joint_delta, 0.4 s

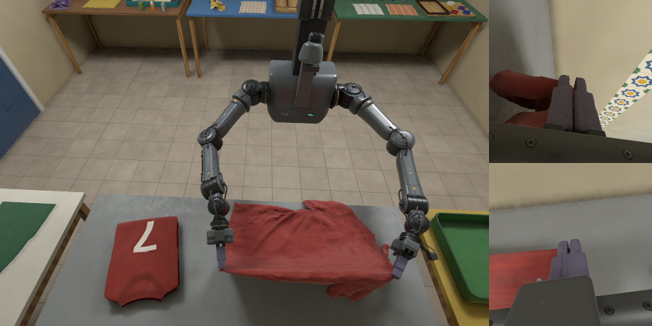R joints 72 36 -63 57 -22 -16 73, 862 -316 969, 93 13 -34, 14 -99 0, 2. L joints 85 35 -102 44 4 24 3, 858 291 967, 82 -53 -21, 18 -11 98, 6. Torso joints 274. Base. Camera 1201 -210 1937, -64 -4 -76, -6 100 0

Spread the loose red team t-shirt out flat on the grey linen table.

R502494499489502502497499 L499497502497499493501494 B500500500
